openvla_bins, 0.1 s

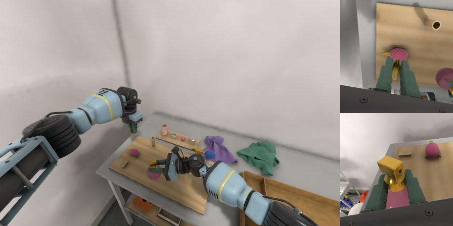R -80 251 637, -94 15 31, 17 -57 81, 29. L -194 92 729, -1 83 56, 84 31 -44, 13. Base. Camera 649, 0 -82 -57

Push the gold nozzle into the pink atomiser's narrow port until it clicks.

128 128 128 128 128 128 133 128 128 128 128 128 128 0 128 128 128
